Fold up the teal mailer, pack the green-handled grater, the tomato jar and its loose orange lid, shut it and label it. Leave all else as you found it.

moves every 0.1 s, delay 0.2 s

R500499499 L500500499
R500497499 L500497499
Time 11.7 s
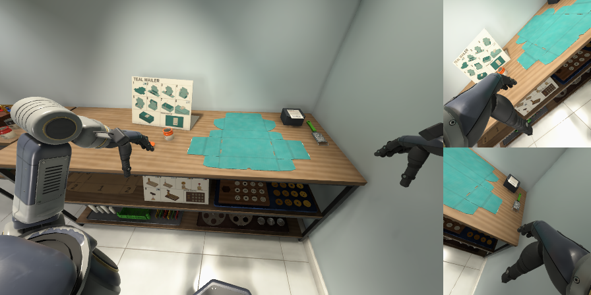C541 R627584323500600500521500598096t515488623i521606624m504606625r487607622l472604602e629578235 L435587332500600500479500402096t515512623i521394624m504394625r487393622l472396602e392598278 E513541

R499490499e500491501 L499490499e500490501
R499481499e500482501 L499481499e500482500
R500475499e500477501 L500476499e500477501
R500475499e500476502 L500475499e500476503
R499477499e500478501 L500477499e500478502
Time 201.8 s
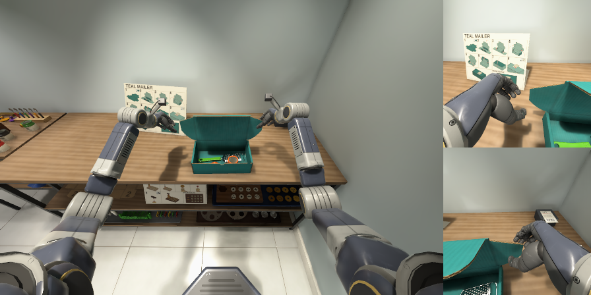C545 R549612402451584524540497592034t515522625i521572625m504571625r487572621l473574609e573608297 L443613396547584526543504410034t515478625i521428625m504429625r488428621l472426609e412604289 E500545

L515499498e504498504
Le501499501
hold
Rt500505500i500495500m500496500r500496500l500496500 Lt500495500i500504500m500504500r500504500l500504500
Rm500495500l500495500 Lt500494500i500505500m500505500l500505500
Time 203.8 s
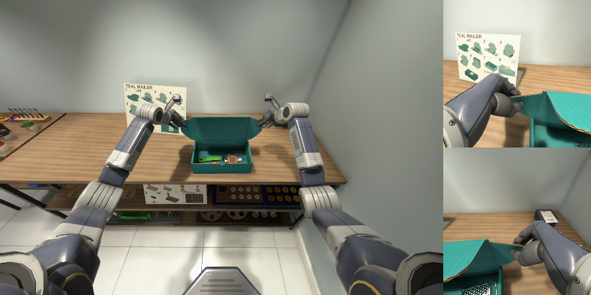C545 R549612402451584524540497592000t515539624i521551624m504556625r486554623l473552609e573608296 L453612400547584526544503410001t515460624i521447625m504441625r488433622l472446609e416601293 E500545

Rl500499500 Lm501508496
Lt503480491m501509496l500501500
Lr500501500
hold
hold
hold
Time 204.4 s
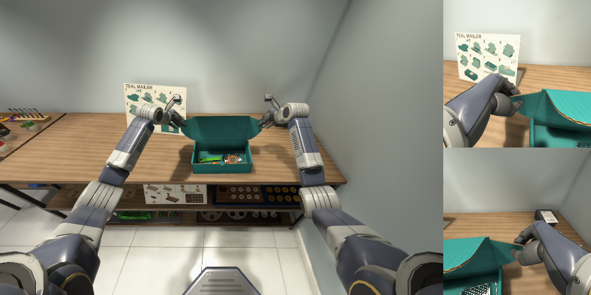C545 R549612402451584524539497592000t515539624i521551624m505555625r487553622l473551609e573608296 L454612400547584526544503410000t515458624i521447625m504442625r488436621l472447609e416601293 E500545

R501502499 L500502499
R501504499500501500500 L500504499
R500505499499503500500 L500505502499498500500
R499506499497506500500 L502506504498496500500
R496507492497510500500 L504506497498492500500
R493507483498512500500 L506507488498488500500
R488507479499513500500 L510507483498486500500
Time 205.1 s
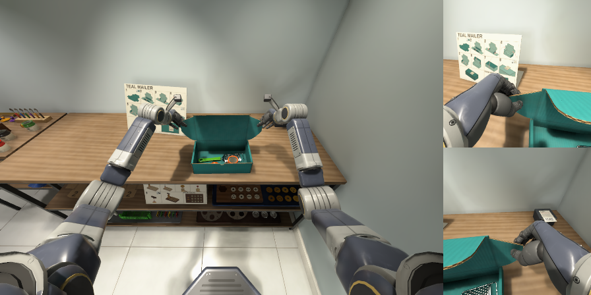C544 R549613403452584526543497590000t516539624i521551624m505555625r488553622l473551609e572608297 L454613402547584527547503412000t515458623i521447625m504442625r488436621l472448609e417601295 E500545

R484508480499514501500 L515507482499486499500t503481492i499512495r500503499
R478507483498513501500t501519492e489510494 L519508485499486499500
R474507486498513501500e488506498 L523507488499487499500t504483493i499514494m500510496
R473507490499513501500i499486494r500499500 L525507492499487499500
R473507493499512500500m500498499r500501501 L527507495498487499500t502484493i498517492m500506497r500500501
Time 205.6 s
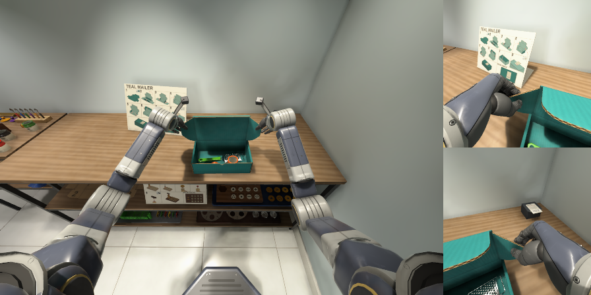C544 R545613395460584537565498576000t517541623i521554625m505554624r488550620l473551609e568615293 L457613395539584538568503426000t515456623i521444626m504442625r488437620l472448609e420606294 E500545

R473507497498512500500t498518492i500487495m499500500 L527506498498487500500i498515494m501503499e521493513
R474507498499512501500t497517493m500499500 L525507498500488500500e520494511
R481512489505506501500 L517511490505493500500t499482492m500499501r500501500
R487518479510500501500t494515493 L510516481510499500500t497483493m500501499r500502500
R491522475513498501500 L506520476513502500500
